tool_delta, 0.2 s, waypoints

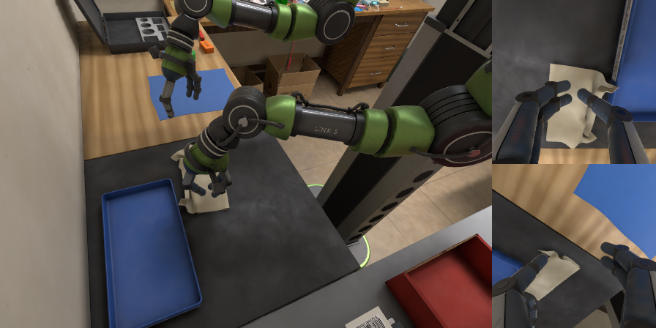R -127 436 554, 0 100 0, 45 0 89, 80, tips 0 -49 145, 12 48 147, -12 48 146. L -36 501 323, 1 100 1, -96 1 -28, 8, tips 0 14 145, 12 -13 146, -12 -10 147. Base. Camera 558, 8 77 63, 99 -11 0

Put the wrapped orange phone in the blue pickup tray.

R500500500500500500499t500500500i500500500m500500500 L500500500500500500492t500496500i500504500m500505500 B500500500
